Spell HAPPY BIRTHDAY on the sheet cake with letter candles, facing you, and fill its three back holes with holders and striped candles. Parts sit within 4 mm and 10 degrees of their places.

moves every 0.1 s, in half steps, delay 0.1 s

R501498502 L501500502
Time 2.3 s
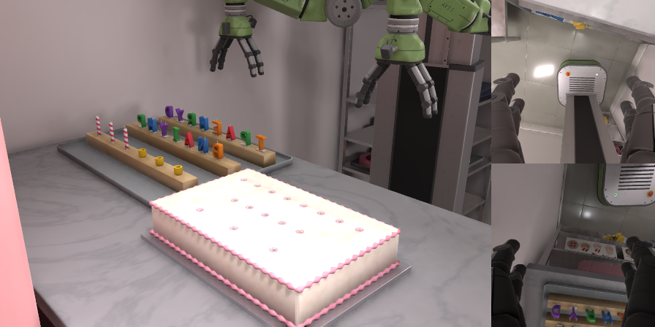C523 R492576620500600500580500440126t518426647i518574647m482574647r482426647e566534613 L576576511500600500420500560126t518574647i518426647m482426647r482574647e639534551

Rt500506500i500494500m500494500r500506500
R503500500t500512500i500489500m500489500r500511500
Rt500511500i500489500m500489500r500511500
Rt500509499i500490499m500490499r500510499 L503498500
Rt500506500i500489500m500489500r500511500
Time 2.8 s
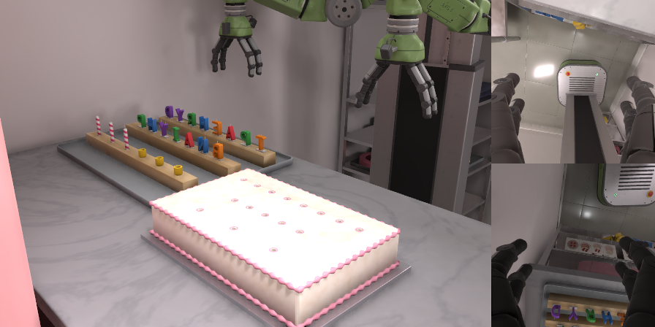C523 R492576620500600500580500440108t518438647i518562647m482562647r482438647e566534613 L576576511500600500420500560126t518574647i518426647m482426647r482574647e639534551

Rt500505500i500489500m500489500r500511500
Rt500505500i500488500m500488500r500512500
Rt500507500i500489500m500489500r500511500
Rt500508500i500496500m500496500r500504500
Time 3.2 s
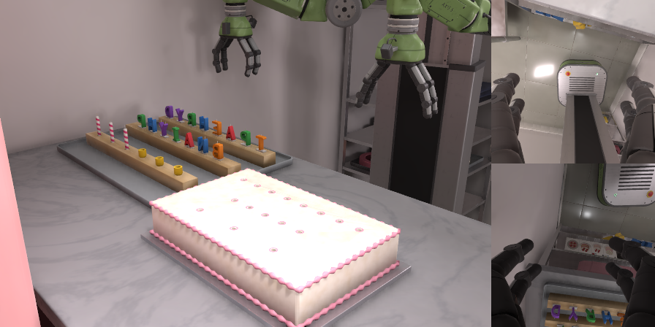C523 R492576620500600500580500440087t518446647i518548647m482548647r482452647e566534613 L577576511500600500420500560126t518574647i518426647m482426647r482574647e639534551

Rt500508500i500496500m500496500r500504500
Rt500499500i500498500m500498500r500502500
Rt500504500i500485499m500485499r500515499
Rt500501500i500499500m500499500r500501500
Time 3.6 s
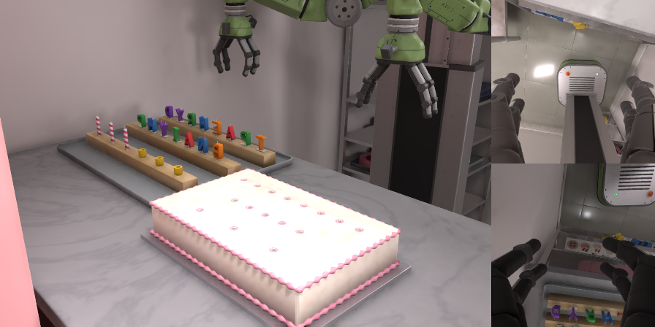C523 R492576620500600500580500440076t518451647i518543647m482543647r482457647e566534613 L577576511500600500420500560126t518574647i518426647m482426647r482574647e639534551

Rt500505500
Rt500503500
hold
hold
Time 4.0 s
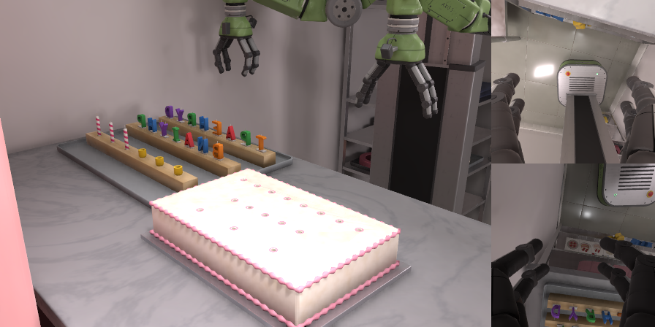C523 R492576620500600500580500440070t518457647i518542647m482542647r482458647e566534613 L577576511500600500420500560126t518574647i518426647m482426647r482574647e639534551

hold
hold
hold
R503498500
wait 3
R501492502 L502494499
R501478502e500480500 L502480499e500482500
R501464502e500466500 L501464502e500466500
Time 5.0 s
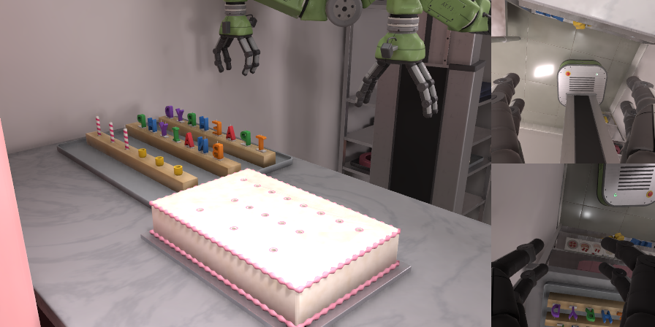C523 R492574620500600500580500440070t518457647i518542647m482542647r482458647e566533613 L577574511500600500420500560126t518574647i518426647m482426647r482574647e639533551

R501458502e500460500 L501456502e500458500
R503464500e500462500 L503464500e500462500
R503476500e502474499 L503478500e501474502
L501492502
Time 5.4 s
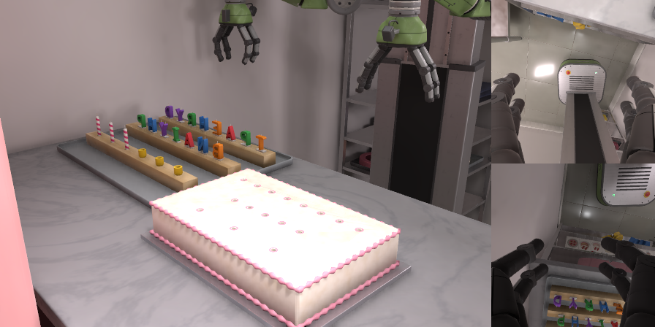C523 R492567620500600500580500440070t518457647i518542647m482542647r482458647e566525613 L577567511500600500420500560126t518574647i518426647m482426647r482574647e639525551

hold
hold
hold
hold
B501500503
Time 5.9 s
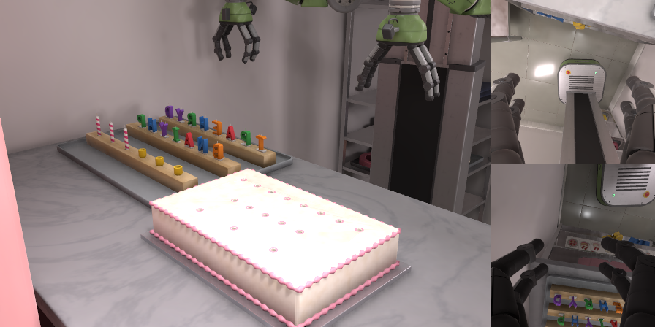C523 R492567620500600500580500440070t518457647i518542647m482542647r482458647e566525613 L576567511500600500420500560126t518574647i518426647m482426647r482574647e639525551

B504500512
B509501526
B514501540
B518502552
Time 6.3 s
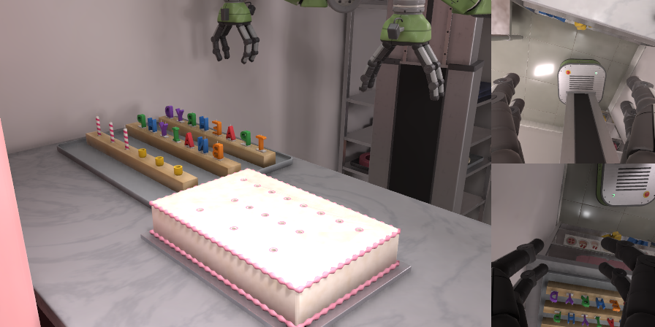C523 R490567612500600500583500444070t518457647i518542647m482542647r482458647e563525607 L580567508500600500417500556126t518574647i518426647m482426647r482574647e640525550

B522502562
B524503569
B526503574
B526504576
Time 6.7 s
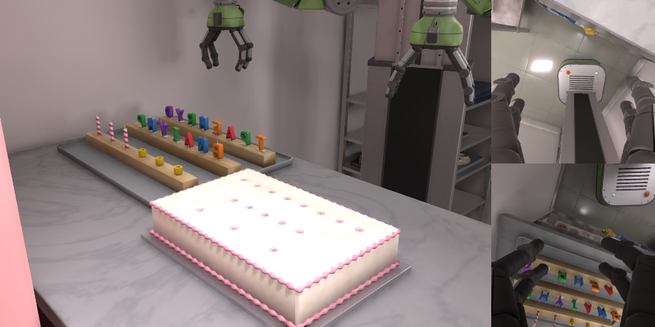C523 R485567579500600500592500460070t518457647i518542647m482542647r482458647e558525588 L593567494500600500408500540126t518574647i518426647m482426647r482574647e645525547

B526503576
B525503572
B523503566
B520503558
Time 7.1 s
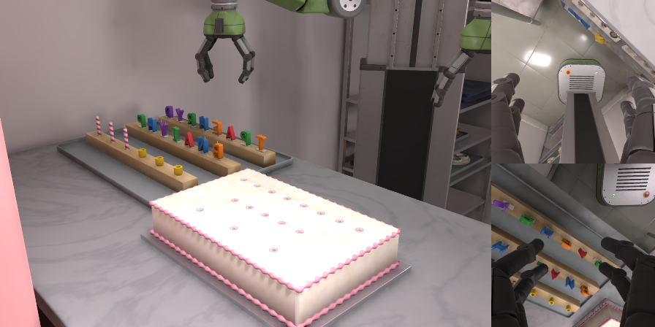C523 R488567541500600500598500481070t518457647i518542647m482542647r482458647e557525566 L612567481500600500402500519126t518574647i518426647m482426647r482574647e651525545

L503498503 B516502547
B512501535
B507500521
hold
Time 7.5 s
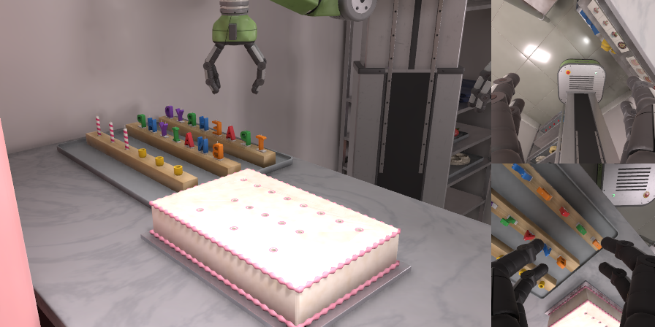C523 R494567520500600500600500494070t518457647i518542647m482542647r482458647e559525555 L624567476500600500400500506126t518574647i518426647m482426647r482574647e654525545

hold
hold
hold
hold
